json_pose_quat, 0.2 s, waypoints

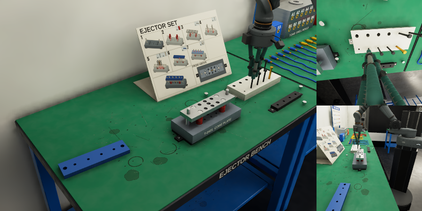R 222 -504 94, 0 0 -100, -35 -94 0, 11. Base. Camera 790 575 722, -13 -82 -56, -99 16 0
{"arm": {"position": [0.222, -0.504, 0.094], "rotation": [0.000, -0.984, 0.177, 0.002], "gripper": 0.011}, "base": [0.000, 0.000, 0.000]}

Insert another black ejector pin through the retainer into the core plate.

{"arm": {"position": [0.222, -0.504, 0.106], "rotation": [-0.001, -0.984, 0.177, 0.002], "gripper": 0.000}, "base": [0.001, 0.000, 0.000]}
